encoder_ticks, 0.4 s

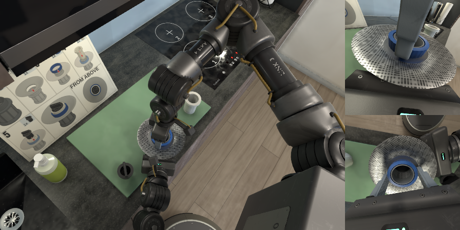R joints 102 36 -115 123 -70 -1 160, 434 -248 1006, -1 0 -100, -24 97 0, 75. L joints 23 -1 -68 91 -2 -26 -158, 432 -244 947, 44 -86 -26, -89 -46 0, 66. Torso joints 835. Camera 305 58 1722, 17 -48 -86, -85 -52 12
3208,2462,738,3449,1254,2033,3870,75,2306,2033,1276,3081,2025,1749,246,66,835

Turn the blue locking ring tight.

3205,2463,742,3448,1251,2033,3924,87,2305,2034,1276,3081,2026,1751,245,50,835
